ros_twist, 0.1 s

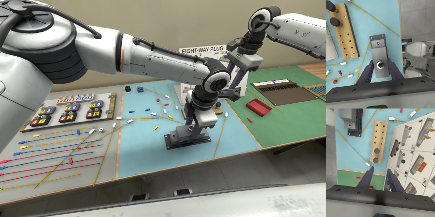R 540 -360 146, 0 0 -100, 100 8 0, 50. L 358 -144 80, 0 0 -100, -100 -7 0, 49. Base. Head -6 50. Camera 147 -8 485, 64 -6 -76, -10 -100 0

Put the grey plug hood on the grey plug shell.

right_twist: {linear: {x: 0.000, y: 0.000, z: 0.000}, angular: {x: 0.00, y: 0.00, z: 0.00}}
right_gripper: {position: 0.050}
left_twist: {linear: {x: 0.004, y: 0.000, z: -0.063}, angular: {x: 0.00, y: 0.00, z: 0.00}}
left_gripper: {position: 0.039}
cmd_vel: {linear: {x: 0.000, y: 0.000}, angular: {z: 0.00}}
head: {pan: 0.00, tilt: 0.00}
